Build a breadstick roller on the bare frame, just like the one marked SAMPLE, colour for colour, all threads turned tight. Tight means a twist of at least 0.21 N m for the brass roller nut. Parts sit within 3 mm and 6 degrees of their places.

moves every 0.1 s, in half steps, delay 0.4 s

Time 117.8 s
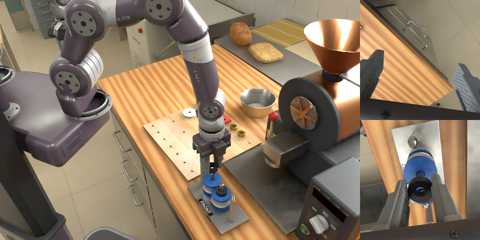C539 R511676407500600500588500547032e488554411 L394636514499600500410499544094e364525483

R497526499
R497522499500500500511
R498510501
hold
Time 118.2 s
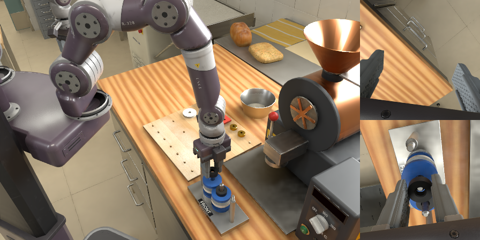C539 R512682407500600500588500547032e490559410 L394636514499600500410499544094e364525483

hold
hold
hold
hold
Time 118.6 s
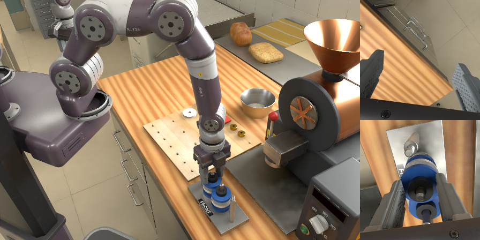C539 R512686407500600500588500547043e492562410 L394636514499600500410499544094e364525483

R499474503
R497448511
R491444543
R486454577
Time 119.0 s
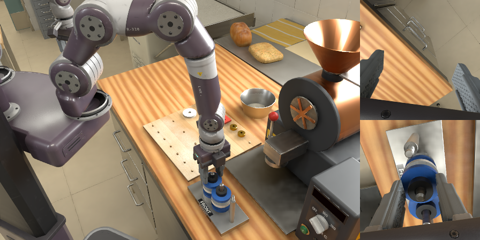C539 R512686407500600500588500547043e492562410 L394636514499600500410499544094e364525483

R484476600
R484498608
R484514608
R484524605
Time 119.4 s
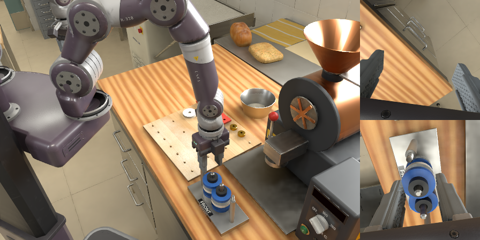C539 R511676413500600500588500547043e488554414 L394636513499600500410499544094e364525483

R484530605
R483532606502500499529
R483530606
R483530606
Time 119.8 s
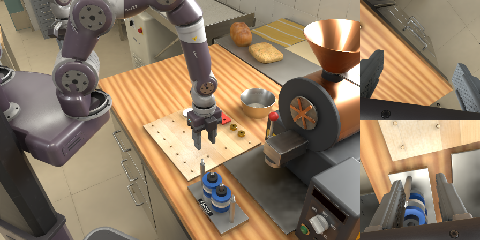C539 R507678439500600499588500547043e486554434 L394636514499600500410499544094e364525483

R482532604
R482532604
R483532606
R484532608
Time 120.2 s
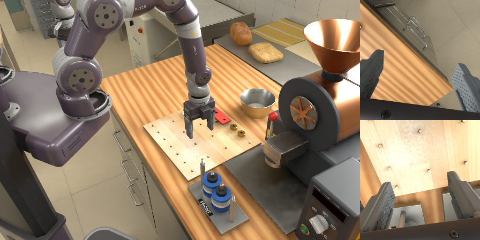C539 R504685462500600499588500547072e485562451 L394636514499600500410499544094e364525483

R484532605
R484532603
R483532606
R484532603502500499500
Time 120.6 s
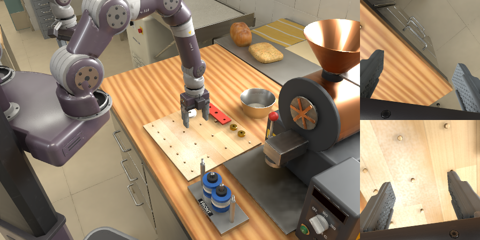C539 R502691482500600499588500547072e481568463 L394636514499600500410499544094e364525483

R486526586
R490520564
R493510535
hold
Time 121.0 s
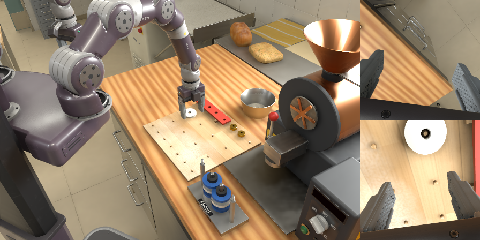C539 R498699507500600499588500547072e475583478 L394636514499600500410499544094e364525483

hold
hold
hold
hold
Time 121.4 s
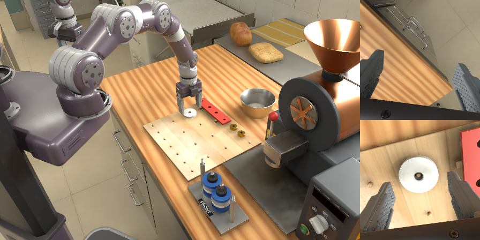C539 R497702516500600500588500547072e473589482 L394636514499600500410499544094e364525483

R496512505
R494526505
R494532501
R497526499
R497516499
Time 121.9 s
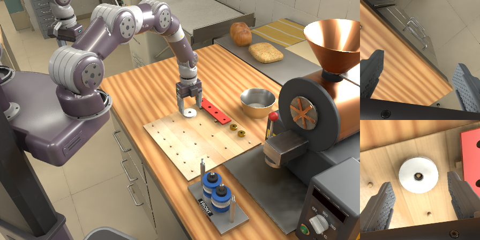C539 R497702516500600500588500547072e472590482 L394636514499600500410499544094e364525483

hold
hold
R499496498500500500460
R499498498500500500460
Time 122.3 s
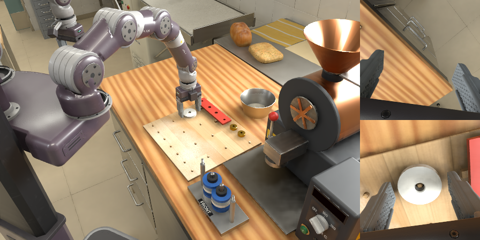C539 R496709517500600500588500547072e472596483 L394636514499600500410499544094e364525483

R499498498500500500460
R499498498500500500490
R499494498500500500490
R497470499500500500490
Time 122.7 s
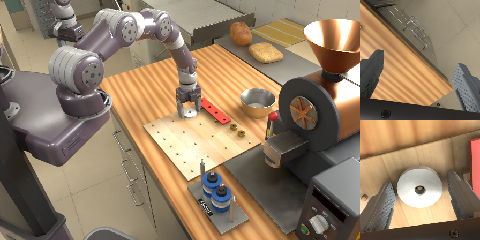C539 R496709517500600500588500547057e472596483 L394636514499600500410499544094e364525483

R498446492
R504434464
R510436432
R513448408
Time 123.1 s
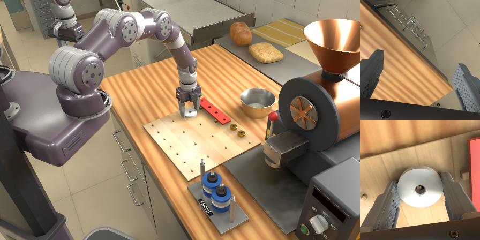C539 R496707517500600500588500547057e472593483 L394636514499600500410499544094e364525483

R516462395
R518468392
R517468390
R516468391
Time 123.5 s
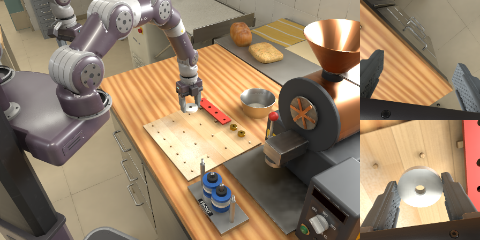C539 R498695507501600501588499547057e474581479 L394636514499600500410499544094e364525483

R516468391
R517468390
R517468390
R516468391498500501500
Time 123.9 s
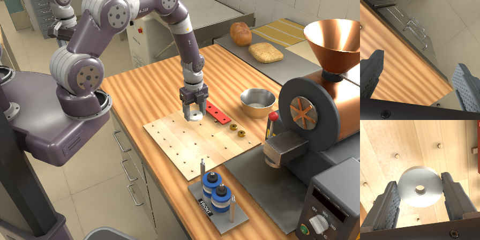C539 R502688481500600501588499547057e481567463 L394636514499600500410499544094e364525483

R516470392
R516468392
R516468391
R517470390
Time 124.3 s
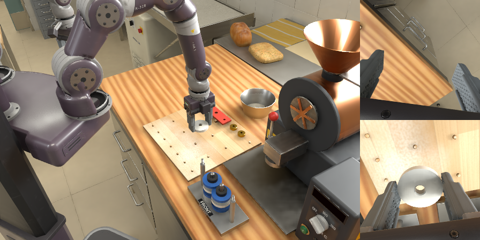C539 R507681458500600501588500547057e485559447 L394636514499600500410499544094e364525483

R516474388
R516484388
R518494387
R518500387
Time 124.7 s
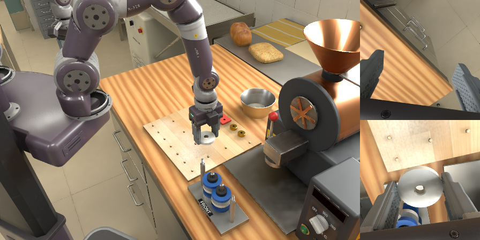C539 R511675435500600501588500547057e486553430 L394636514499600500410499544094e364525483

R516504392
R516506409499500498500
R509506430
R504502460
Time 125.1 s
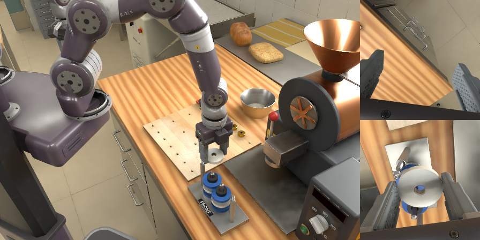C539 R515674411500600501588500547057e487552414 L394636514499600500410499544094e364525483

hold
hold
hold
hold
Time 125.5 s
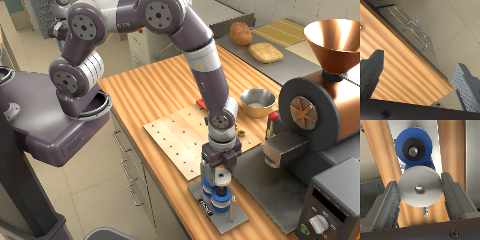C539 R517675396500600501588500547057e488555404 L394636513499600500410499544094e364525483

hold
R497506499
R498514501
R498520501
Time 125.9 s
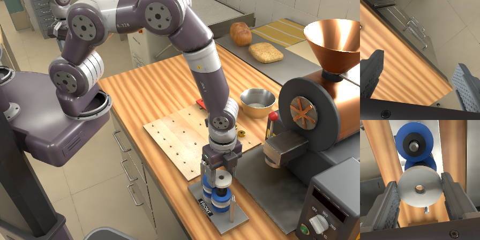C539 R517675396500600500588500547057e488555404 L394636514499600500410499544094e364525483

R498520501
R498522501
R496526500
R497526499
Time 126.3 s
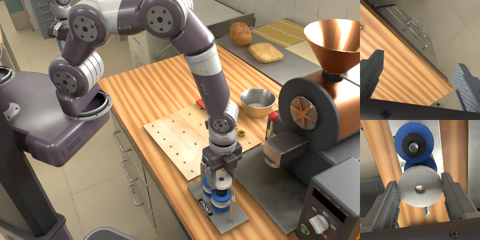C539 R517678395500600500588500547057e489558403 L394636514499600500410499544094e364525483

R497522499500500500511
hold
R498502501
R498498501
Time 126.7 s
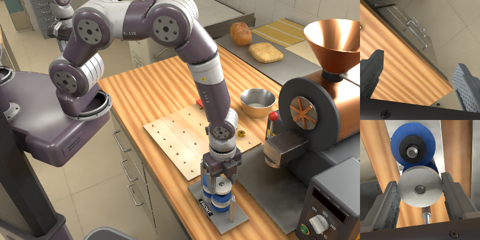C539 R517684395500600500588500547057e491562403 L394636514499600500410499544094e364525483

hold
hold
R498474505
R499450516
R498444548
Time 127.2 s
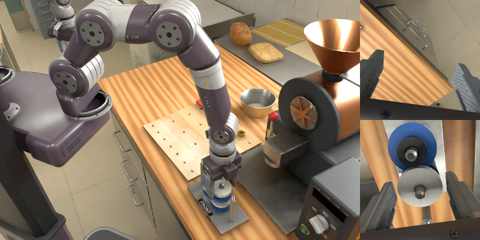C539 R517686396500600500588500547068e492564403 L394636514499600500410499544094e364525483

R498454580
R501468598
R503480606500498500500
R501496607
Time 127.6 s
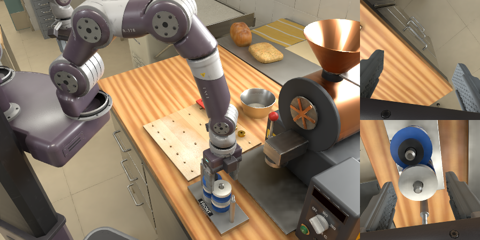C539 R518678400500600500588500547068e489557407 L394636513499600500410499544094e364525483

R501508607501498502500
R500518604
R501524603502498499490
R502528605
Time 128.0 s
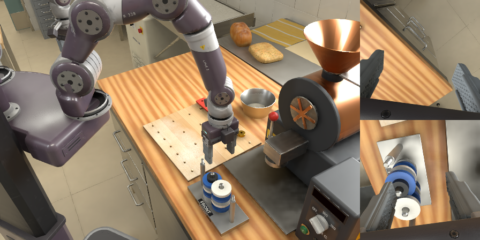C539 R518673423501600499588500548068e488553422 L394636514499600500410499544094e364525483

R501530606
R500530604
R500530604502498499500
R502528605
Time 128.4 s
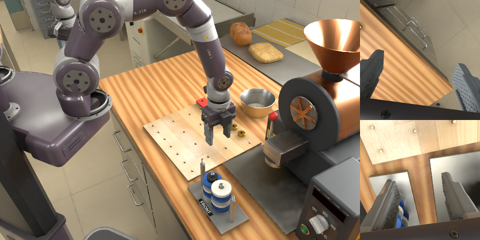C539 R519679445500600499587501549058e490559438 L394636514499600500410499544094e364525483

R502530605
R501530606504498500500
R500530604
R502530605502498499500
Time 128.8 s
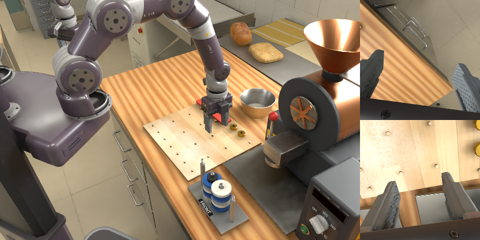C539 R520685468500600498587501549058e489568453 L394636514499600500410499544094e364525483

R502530605
R501530603502498499500
R500528601
R500524583
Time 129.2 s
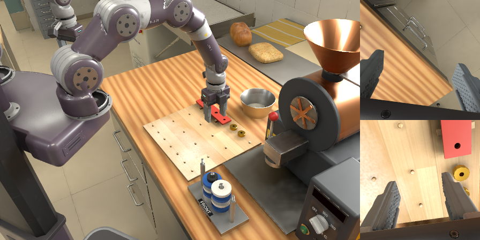C539 R521692491500600499587501550058e487580465 L394636514499600500410499544094e364525483

R501518563
R500508534
hold
hold
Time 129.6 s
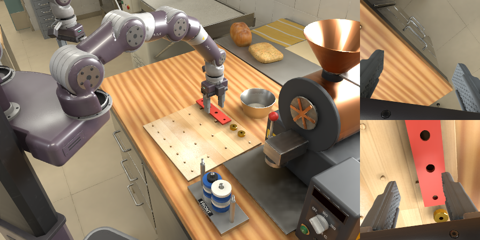C539 R521698510499600499586501551058e485592473 L394636514499600500410499544094e364525483

hold
hold
hold
R496514502
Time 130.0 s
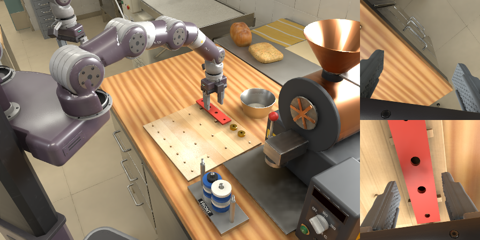C539 R522700516500600500586500551058e483600476 L394636514499600500410499544094e364525483

R493530504500498500500
R494534501
R497528499
R497516499
hold
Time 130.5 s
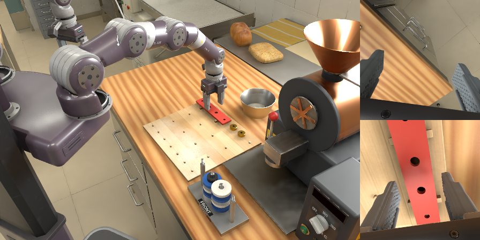C539 R521702516500600500586501551058e483604477 L394636514499600500410499544094e364525483

hold
R498496496502500499460
R499498498502500499460
R497498499500500500460
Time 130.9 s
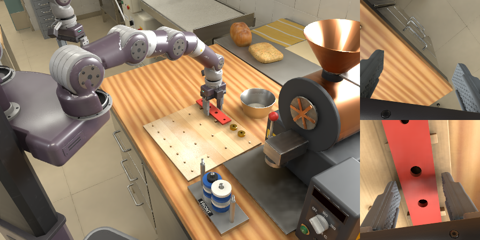C539 R521707517499600500586501552058e482609476 L394636514499600500410499544094e364525483

R497498499500500500490
R497494499500500500490
R496474497499500498490
R499450494
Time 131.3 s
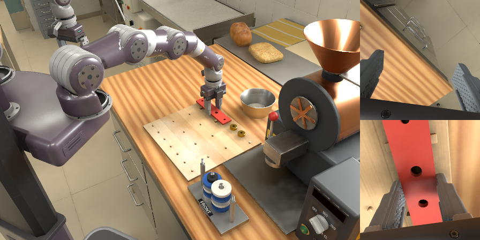C539 R521707517500600500586500552043e483608476 L394636514499600500410499544094e364525483

R497436468
R492436437
R491448412499502503500
R491464401
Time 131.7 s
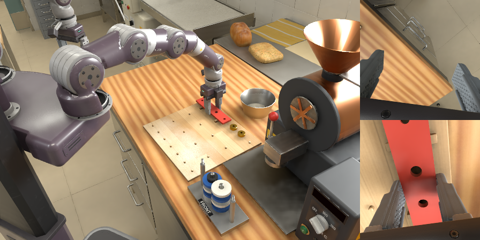C539 R521704517501600500586499552043e483602477 L394636514499600500410499544094e364525483

R491474396
R492474394498502501500
R491474396
R491474395
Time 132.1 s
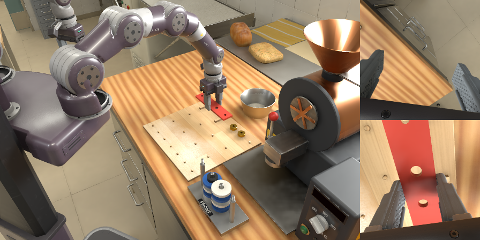C539 R520693502500600501586499551043e485582469 L394636514499600500410499544094e364525483

R491474395
R491474395498502501500
R491474395
R493474395
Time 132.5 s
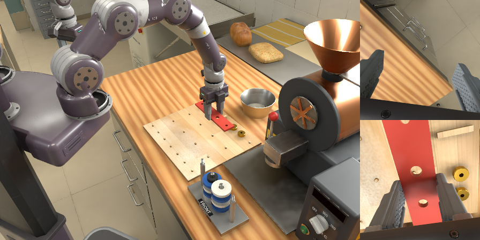C539 R519688483500600501587499550043e487573460 L394636514499600500410499544094e364525483

R493474395498502501500
R491476396
R491476396
R491476395497502499500
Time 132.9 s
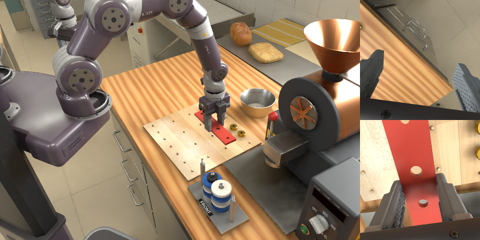C539 R518682457500600501587500549043e489562443 L394636514499600500410499544094e364525483

R490480393
R491484395498502501500
R492490394
R493496395
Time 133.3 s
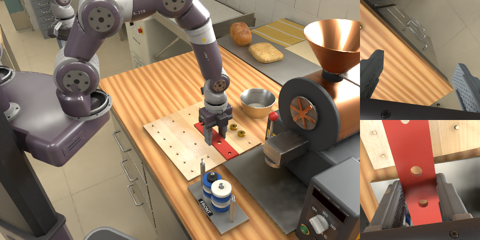C539 R517678435500600501587500549043e489556428 L394636514499600500410499544094e364525483

R495500412
R496500435497502499500
R497498463
hold
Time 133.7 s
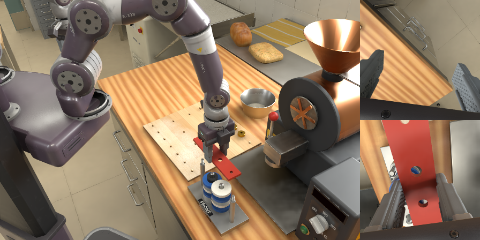C539 R515675412500600501588500548043e487554413 L394636514499600500410499544094e364525483

R497498499500500500500
R498498501
hold
hold
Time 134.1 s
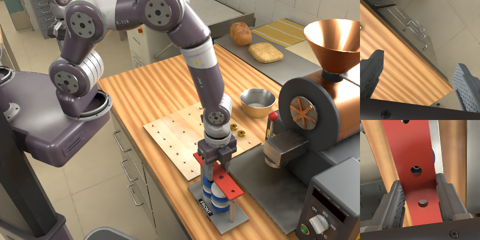C539 R515675401500600500588500547043e487554407 L394636513499600500410499544094e364525483

hold
R497500499
hold
R497504499
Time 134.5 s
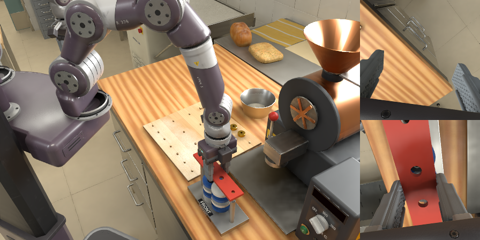C539 R515675401500600500588500547043e487554407 L394636514499600500410499544094e364525483

R500508500
R500510500
R497510499
R496514500
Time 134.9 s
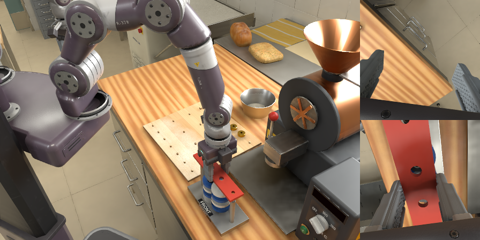C539 R515676400500600500588500547043e487555407 L394636514499600500410499544094e364525483

R496516500
R498516501
R500514500
R498508501
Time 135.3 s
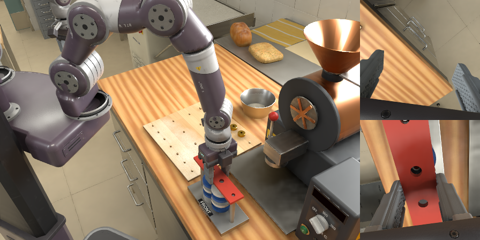C539 R515679400500600500588500547043e489558406 L394636514499600500410499544094e364525483

hold
hold
hold
R497498499500500500511
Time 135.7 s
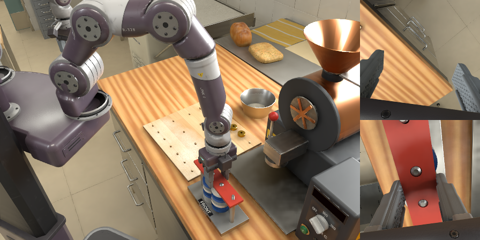C539 R515683400500600500588500547043e490560406 L394636514499600500410499544094e364525483

hold
hold
hold
hold
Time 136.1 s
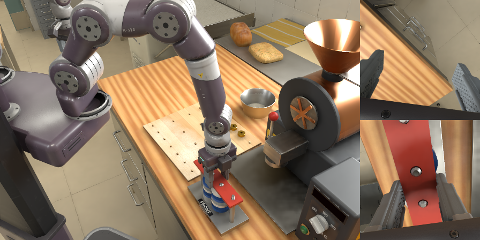C539 R515683401500600500588500547054e490561406 L394636514499600500410499544094e364525483

hold
R500480504500496500500
R503464514500490500500
R512470537500474500500
R521488559500458500500
R531502581500446500500
R537510593500442500500
